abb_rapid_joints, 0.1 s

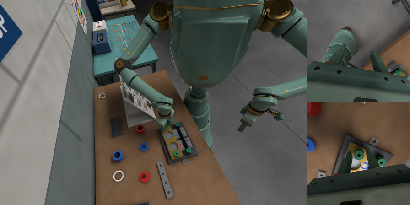R joints 56 38 -94 98 81 -83 -155, 369 -173 57, 0 0 -100, -92 39 0, 37. L joints 54 53 -82 118 90 -98 153, 337 225 142, -1 0 -100, 84 -54 0, 66. Torso joints 512. Base. Camera 802 -66 806, -61 -23 -76, -24 97 -10
T_ROB_R: MoveAbsJ [55.7,37.6,-93.5,98.3,80.6,-83.5,-155.4], vmax, fine, tool0;
T_ROB_R: g_MoveTo 37.1;
T_ROB_L: MoveAbsJ [53.9,52.8,-81.6,118.1,90.0,-97.9,153.2], vmax, fine, tool0;
T_ROB_L: g_MoveTo 65.7;
Set_torso [511.9];
Set_base [0.0,0.0,0.0];

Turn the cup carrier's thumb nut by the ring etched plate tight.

T_ROB_R: MoveAbsJ [55.8,37.6,-93.5,98.4,80.7,-83.6,-155.2], vmax, fine, tool0;
T_ROB_R: g_MoveTo 0.1;
